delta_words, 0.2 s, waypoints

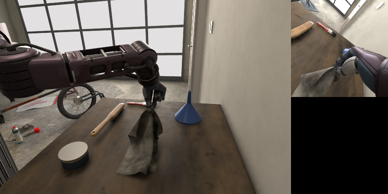R 6 260 505, -6 99 -10, 42 12 90, 0, tips 12 30 105, 20 39 104, 6 41 106, -9 36 47, -19 35 43. Camera 381, -2 40 92, 100 4 0

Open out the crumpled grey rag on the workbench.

R right 10 down 35 away 34 tipnear 1 ccw 1t501513496i498497499m499494497r501499501l501499501
